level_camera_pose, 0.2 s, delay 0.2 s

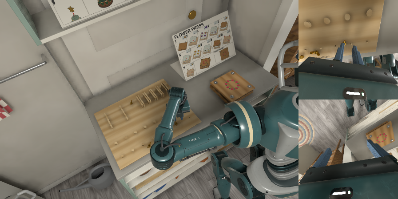R 643 658 695, 0 100 0, -99 0 -15, 110. L 43 920 572, 2 100 1, 99 -2 13, 25. Base. Camera 980, -10 79 61, 99 12 0
R661665424500600500401500485110 L511730393502600501599498513025 B500500500

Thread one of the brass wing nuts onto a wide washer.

L508731391501600501599499516025
